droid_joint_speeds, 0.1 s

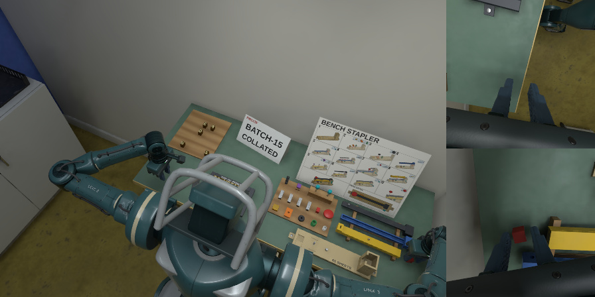R joints 94 81 -113 65 -81 74 -31, 388 -634 38, -1 1 -100, -24 97 1, 32. L joints 113 92 -105 139 96 -95 -45, 279 331 152, 1 -1 -100, -100 5 -1, 25. Torso joints 354. Base. Camera -215 -130 1203, 54 23 -81, 40 -91 1

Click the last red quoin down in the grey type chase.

[-0.04, -0.05, 0.00, -0.08, 0.04, -0.02, -0.04, 0.71, 0.00, 0.01, 0.00, 0.01, 0.00, 0.00, 0.00, 0.77, 0.000, 0.000, 0.000, 0.00]
